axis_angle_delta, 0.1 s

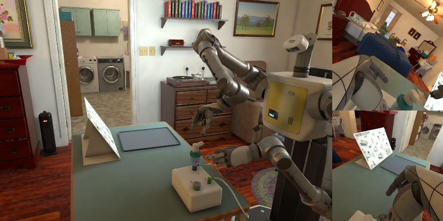R 554 -47 259, 44 13 -89, 21 -98 -4, 27, tips 14 21 134, 16 81 136, 7 47 80, -11 43 71. L 545 65 195, 43 -84 -34, -89 -46 1, 39, tips 12 -13 134, 16 -89 136, 7 -47 80, -11 -44 71. Base. Camera 1042 799 658, -35 -89 -31, -93 36 2

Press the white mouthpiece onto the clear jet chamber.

right position: -1.3 -3.9 2.0; rotation: -0.35 0.64 -0.68 0.8; gripper: 2.7; thumb: 0.0 0.0 0.0; middle: 0.0 0.0 0.0; ring: 0.0 0.0 -0.1
left position: 0.0 0.0 0.0; rotation: 0.76 -0.43 0.49 0.1; thumb: 0.0 0.0 0.0; index: 0.0 0.0 -0.1; middle: 0.0 0.0 0.0; ring: 0.0 0.0 -0.1
base: 0.0 0.0 0.0
